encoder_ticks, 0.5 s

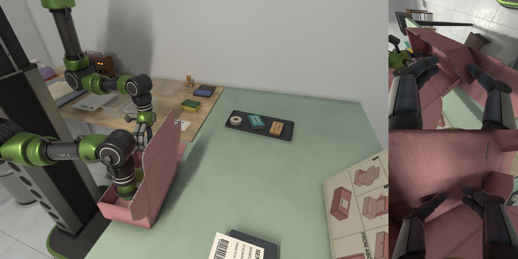R joints -14 6 91 -9 -96 -80, 499 -62 30, 2 52 -85, -7 85 52, 29, tips 0 -23 145, 12 23 147, -12 24 147. L joints -8 -15 115 4 -93 -68, 405 75 70, 22 -69 -69, -10 69 -72, 55, tips 0 36 145, 12 -35 147, -12 -35 146. Torso joints 701. Base. Camera 818 -402 588, -31 74 -59, 93 36 -4
1890,2118,3079,1947,960,1142,29,0,-23,145,12,23,147,-12,24,147,1953,1880,3358,2092,985,1270,55,0,36,145,12,-35,147,-12,-35,146,701,0,0,2048

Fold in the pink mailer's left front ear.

1891,2117,3075,1949,965,1142,38,0,-32,147,12,23,147,-12,23,147,1843,2007,3228,2061,926,1349,56,0,37,145,12,-35,146,-12,-35,146,701,0,0,2048
